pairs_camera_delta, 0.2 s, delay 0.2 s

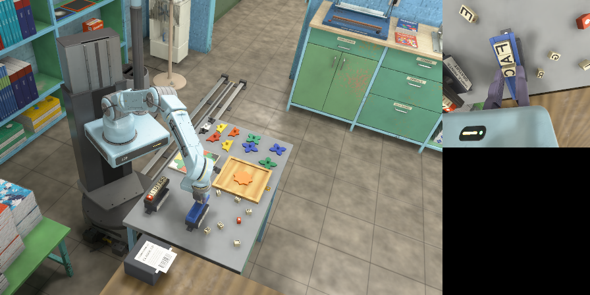R -69 194 1373, 1 64 76, 92 29 -26, 20. Base. Camera 1140, 11 -75 -65

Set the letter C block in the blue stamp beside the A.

position x=-1 y=+2 z=+6 grip=-8 | base forward=+0 left=+0 turn_left=+0.0
